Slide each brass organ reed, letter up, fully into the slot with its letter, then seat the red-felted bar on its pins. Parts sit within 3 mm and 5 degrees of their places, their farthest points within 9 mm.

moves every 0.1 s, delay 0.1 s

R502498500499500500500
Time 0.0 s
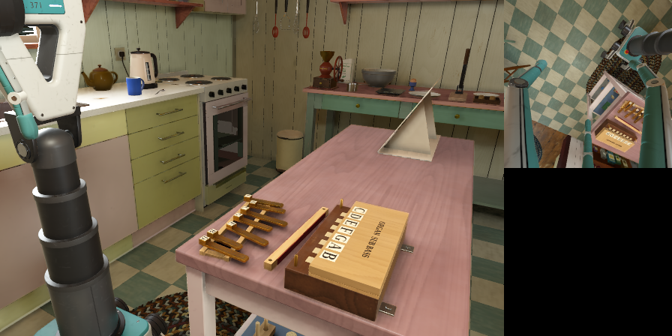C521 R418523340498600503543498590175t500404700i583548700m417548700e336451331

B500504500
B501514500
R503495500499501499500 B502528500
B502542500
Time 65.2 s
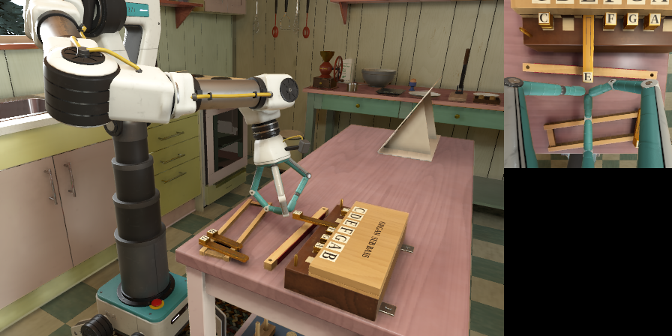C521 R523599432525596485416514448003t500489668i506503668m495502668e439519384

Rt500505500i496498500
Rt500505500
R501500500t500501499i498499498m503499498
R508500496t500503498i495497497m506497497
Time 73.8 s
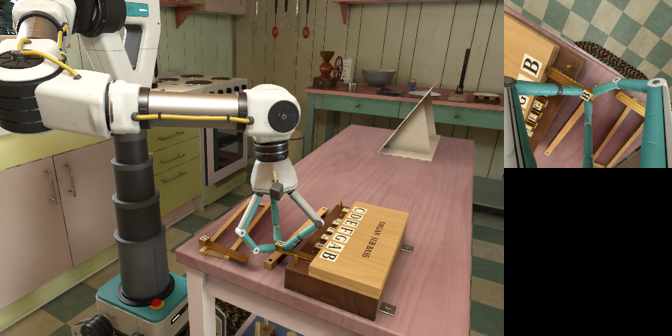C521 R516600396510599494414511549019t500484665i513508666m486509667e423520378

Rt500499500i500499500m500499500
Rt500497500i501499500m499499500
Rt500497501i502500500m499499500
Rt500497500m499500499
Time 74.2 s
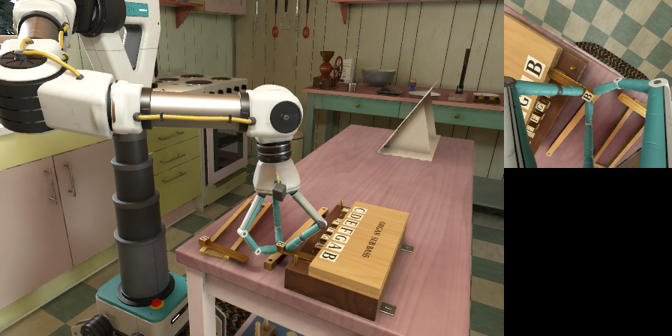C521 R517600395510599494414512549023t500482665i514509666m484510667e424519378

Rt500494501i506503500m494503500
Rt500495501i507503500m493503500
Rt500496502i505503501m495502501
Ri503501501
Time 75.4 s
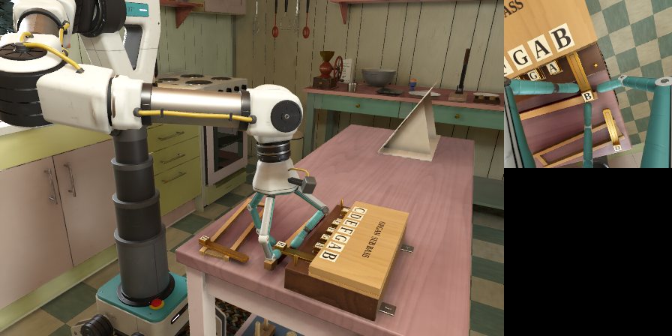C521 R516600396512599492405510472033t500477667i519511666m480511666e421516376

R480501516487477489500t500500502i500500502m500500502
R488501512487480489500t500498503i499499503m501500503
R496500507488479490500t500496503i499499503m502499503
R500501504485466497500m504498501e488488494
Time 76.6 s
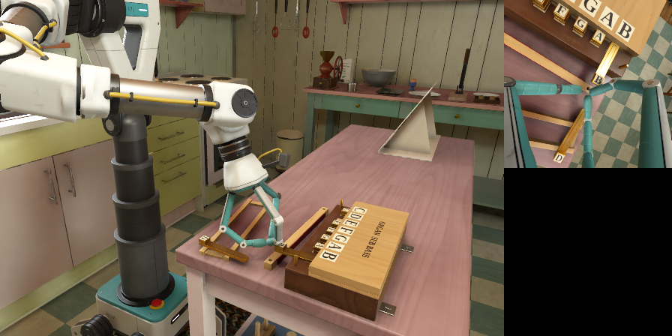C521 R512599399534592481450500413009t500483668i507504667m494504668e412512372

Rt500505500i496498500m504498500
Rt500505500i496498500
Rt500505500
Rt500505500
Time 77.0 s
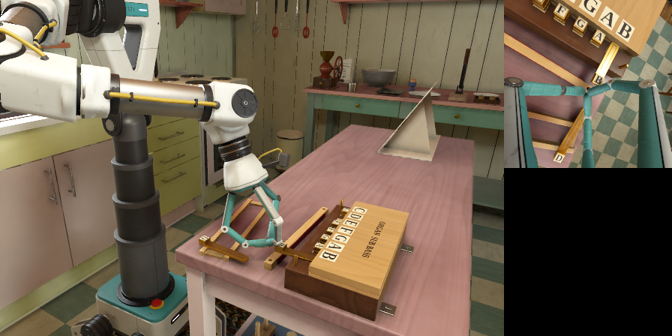C521 R512599399534592481450500413002t500490667i505502669m495502669e412512372

R501501500t500505500
R508500496t500505500
R516500491t500502498i495498497m505498497
R522500488t500503497i495497497m506497496
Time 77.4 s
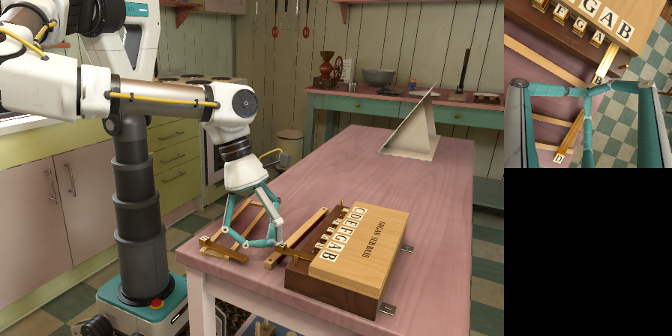C521 R513599399534592481450500413000t500494668i504503668m495503669e413512372

R525502486
R526503484t500503499
R526503484501501500500i497497499
R522503486503507499500m507498498
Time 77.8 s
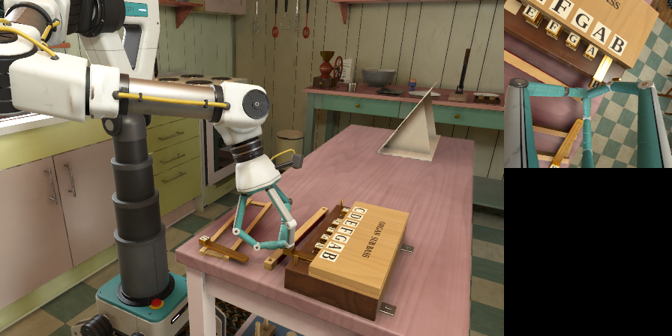C521 R520599395534592481450500413000t500494667i502503667m494501668e417512374

R518503488505513497500
R515503490507519496500i498497499m506498498
R513503490508522495500
R512503491508523495500
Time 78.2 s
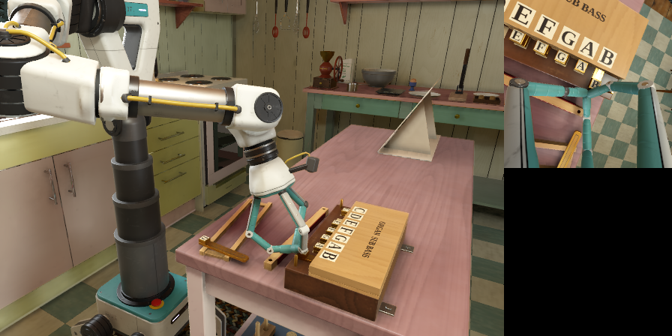C521 R525599392534592481439506421000t500493667i503502667m494501668e420514375

R512504490508523495500t500503498
R513504489506517497500
R514505489504510498500
R514506489t500502499i499498499m505499498
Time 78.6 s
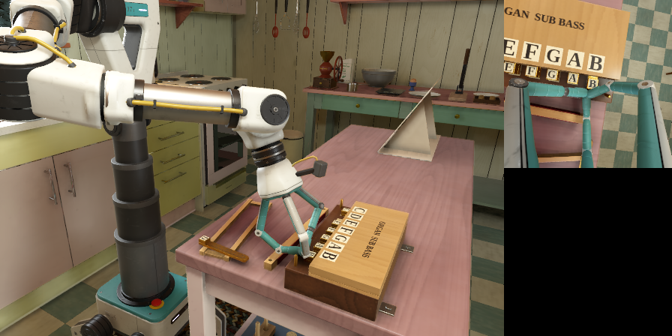C521 R529599390534592481424515437000t500493667i502502666m494501667e422516376

R513507489i500497500
R512506489t500503499i499495500m509499498
R511506489t500507497i494492498m513496495
Rt500509495i491490496m517494493
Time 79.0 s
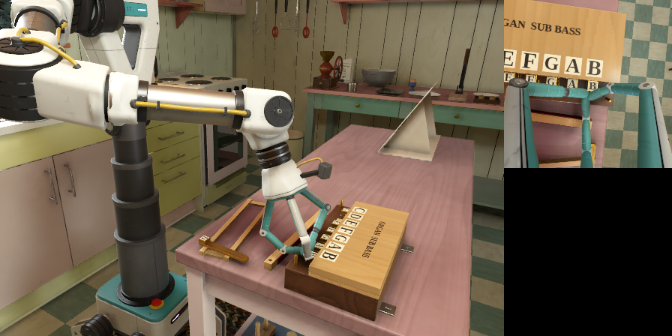C521 R530599390534592481422516439000t500495665i500505664m493500666e423516377

hold
hold
R499505495t500507496i492491497m515495494
R488503502t500502499i498494500m509499497
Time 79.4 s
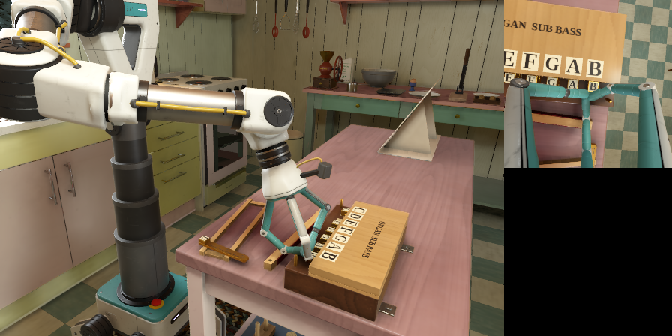C521 R530599390535592480423516439000t500496665i500505664m493500666e423516376

R475500510502502501500t500494502i507500503m499505501
R463495518504506501500t500496502i508501503m499505501
R454491526509517501500t500492501i510504502m493508501e472490490
R450490529513528501500t500488501i511509501m489507501e472491491
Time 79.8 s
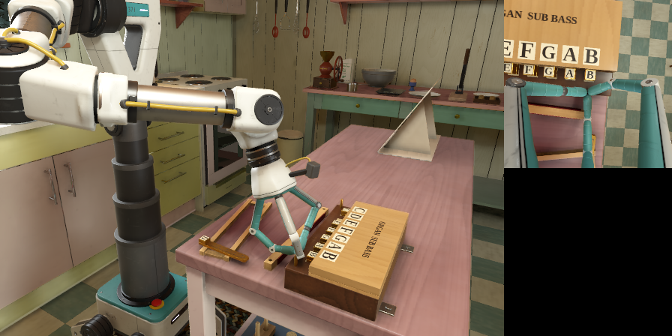C521 R521598393533593481419518444009t500489667i510505667m491505667e416515374

R451492528515537501500t500487500i512508500m489507500e475496494
R455495526516541501500i507504500e477500496
R458497524516543502500e480501497
R459499524515544502500
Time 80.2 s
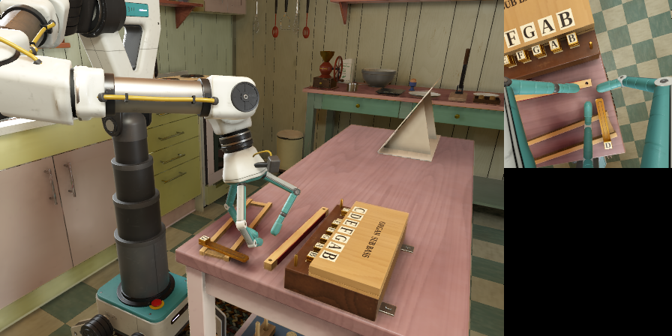C521 R506596401525596486404523486035t500476667i520512667m480512667e409515372

R459500523514544503500
R457501524513544503500
R452504527511541503500
R448507529509536503500
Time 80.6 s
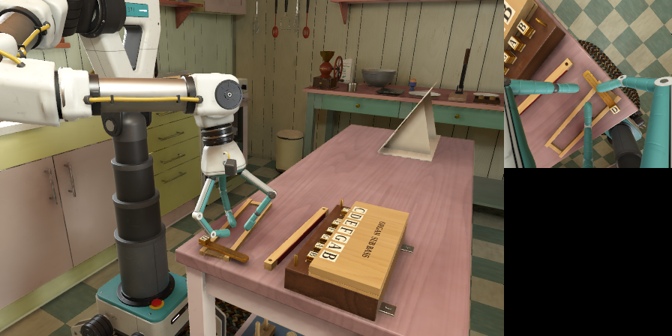C521 R492596408516598490408519535035t500476667i520512667m480512667e403516372

R453512526506524503500
R463514521
R477512514
R488507508501502501500
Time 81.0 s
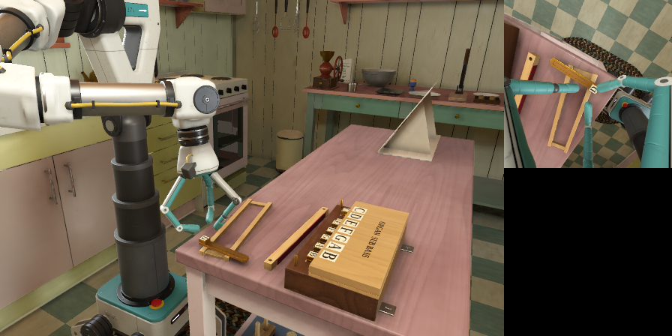C521 R478600415512599492417514554035t500476667i520512667m480512667e396517372

hold
hold
R500501501
hold
hold
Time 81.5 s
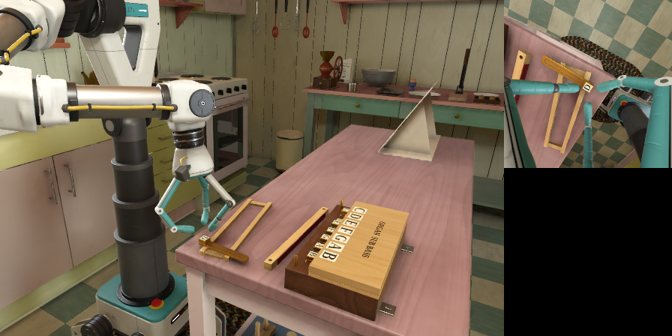C521 R477601415512599493417514554035t500476667i520512667m480512667e396518372

hold
hold
R500501501
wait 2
R500507500499501500500t500501500i499499500m501499500
R501513500t500505498i495497498m505497498
R501518500t500501500i499499500m501499500
R500520501t500505498i495497498m505497498
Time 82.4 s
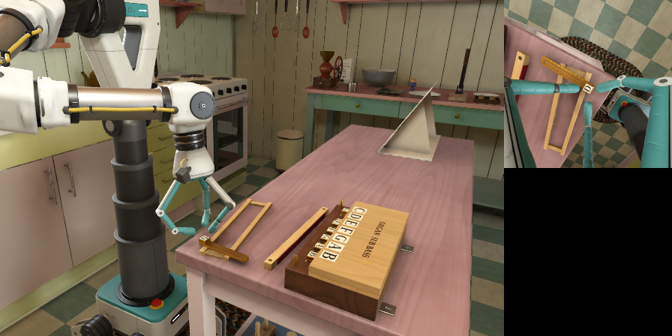C521 R477603415512599492418514555028t500479666i517510666m483510666e396519372

R498516502t500500501i501501501m499501501
R497512503
R497507504
R497505504
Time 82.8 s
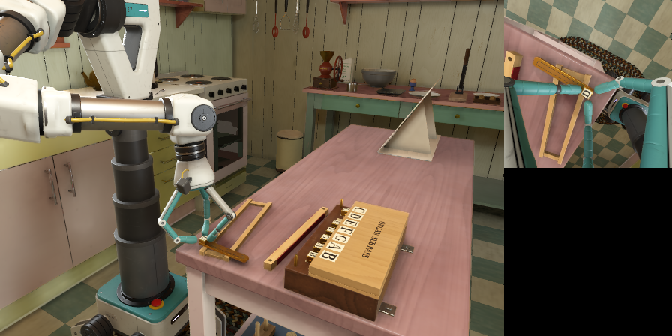C521 R477608415511599492418514555029t500479667i518511667m482510667e396521373

R498505503
R498506502
R499505501
hold
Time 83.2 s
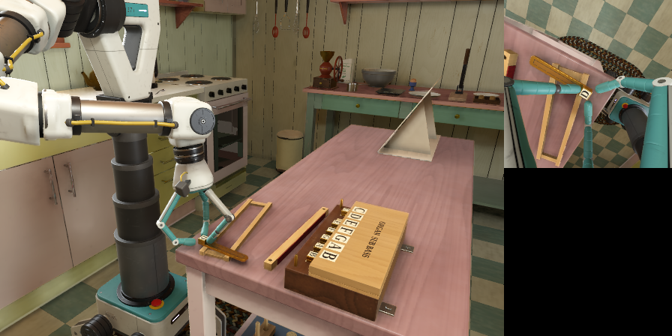C521 R477609416512599492418514555029t500479667i518511667m482511667e396521373

Rt500499501
hold
Rt500502500i496498499m503498499
Rt500506498i492495496m508495496
Rt500510496i488493494m512493494
Rt500509496i490494494m510494495
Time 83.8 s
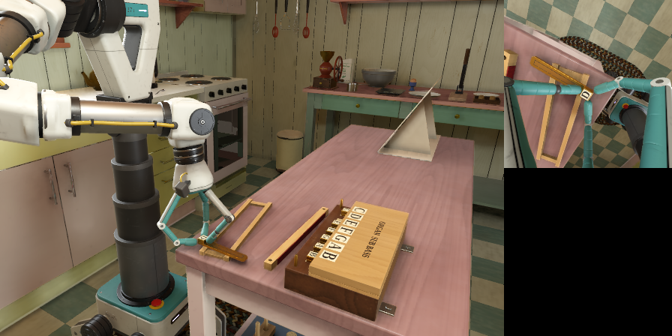C521 R477609416512599492418514555020t500483665i514508665m487508665e396521373

Rt500507498i491495496m508495497
R499501501t500507498i490494496m509495496
R499499501i490494495
R501493502m510495495
R505483504
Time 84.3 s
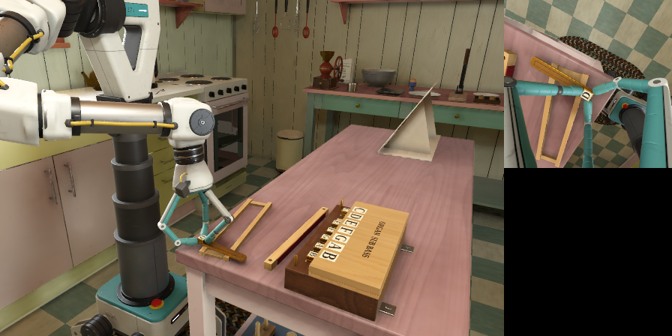C521 R476609416511599492418514555019t500484665i514508666m487508666e396521373

R515474509
R528468516500499500500e529495500
R540468523e544498503
R548471527500498500500
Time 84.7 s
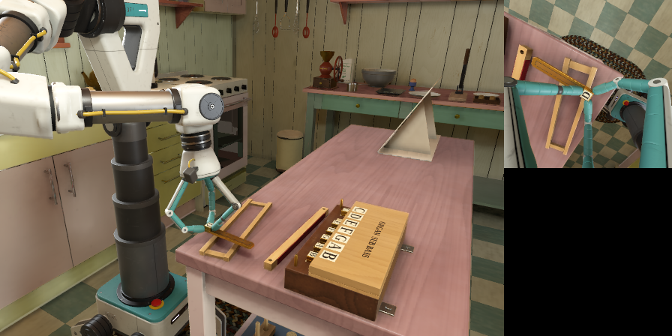C521 R483600420512599492417514555019t500484665i514508666m487508666e404521373

R553477530500497501500
R555482531500496501500
R557487531500496501500
R558493532500496500500
